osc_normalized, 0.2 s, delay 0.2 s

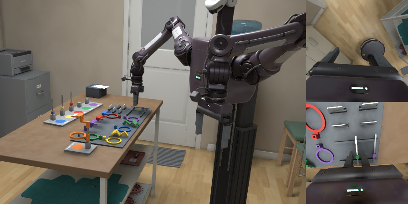R 125 -628 71, 1 -2 -100, -70 -71 0, 22. L 425 374 272, 0 0 -100, 0 -100 0, 110. Base. Camera 1118 1087 661, -53 -80 -28, -84 53 5

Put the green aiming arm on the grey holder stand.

[0.002, 0.003, -0.001, 0.000, 0.000, 0.000, 0.60, -0.002, 0.002, 0.000, 0.000, 0.000, 0.000, -1.00, 0.000, 0.000, 0.000]
